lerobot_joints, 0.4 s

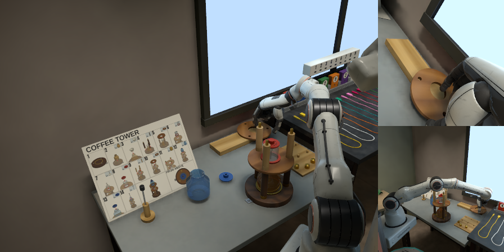R joints 60 62 46 27 75 -110, 591 -585 66, 13 3 -99, 98 17 14, 48, tips 22 19 177, 21 114 178, 9 62 106, -14 57 94, -30 55 85. Torso joints 396. Base. Camera -84 663 935, 59 -62 -52, -75 -66 -7
{"j1.pos": 59.8, "j2.pos": 62.3, "j3.pos": 45.6, "j4.pos": 27.0, "j5.pos": 74.7, "j6.pos": -109.8, "grip.pos": 35, "thumb_x.pos": 21.6, "thumb_y.pos": 19.0, "thumb_z.pos": 176.8, "index_x.pos": 21.5, "index_y.pos": 113.9, "index_z.pos": 178.1, "middle_x.pos": 8.9, "middle_y.pos": 62.1, "middle_z.pos": 105.9, "ring_x.pos": -14.0, "ring_y.pos": 57.1, "ring_z.pos": 94.1, "little_x.pos": -30.5, "little_y.pos": 55.2, "little_z.pos": 84.9, "t1.pos": 396.3, "forward.pos": 0.0, "left.pos": 0.0, "turn_left.pos": 0.0}

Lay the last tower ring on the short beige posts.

{"j1.pos": 59.8, "j2.pos": 62.7, "j3.pos": 46.1, "j4.pos": 27.6, "j5.pos": 74.0, "j6.pos": -110.4, "grip.pos": 35, "thumb_x.pos": 21.6, "thumb_y.pos": 19.2, "thumb_z.pos": 176.8, "index_x.pos": 21.5, "index_y.pos": 114.1, "index_z.pos": 178.1, "middle_x.pos": 8.9, "middle_y.pos": 62.2, "middle_z.pos": 106.0, "ring_x.pos": -14.3, "ring_y.pos": 57.2, "ring_z.pos": 94.5, "little_x.pos": -30.2, "little_y.pos": 55.3, "little_z.pos": 85.0, "t1.pos": 396.3, "forward.pos": 0.0, "left.pos": 0.0, "turn_left.pos": 0.0}
